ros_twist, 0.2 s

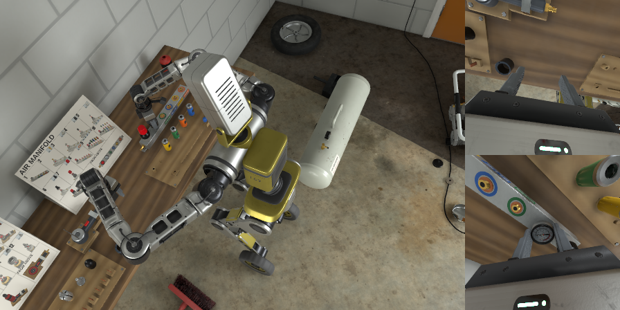R 530 -44 867, 0 0 -100, -79 61 0, 41. L 399 375 958, 0 0 -100, 0 -100 0, 70. Base. Camera -395 591 2234, 32 -40 -86, -88 -46 -12

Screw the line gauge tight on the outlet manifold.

right_twist: {linear: {x: -0.002, y: 0.001, z: -0.001}, angular: {x: 0.00, y: 0.00, z: -2.18}}
right_gripper: {position: 0.031}
left_twist: {linear: {x: 0.000, y: 0.000, z: 0.000}, angular: {x: 0.00, y: 0.00, z: 0.00}}
left_gripper: {position: 0.070}
cmd_vel: {linear: {x: 0.000, y: 0.000}, angular: {z: 0.00}}
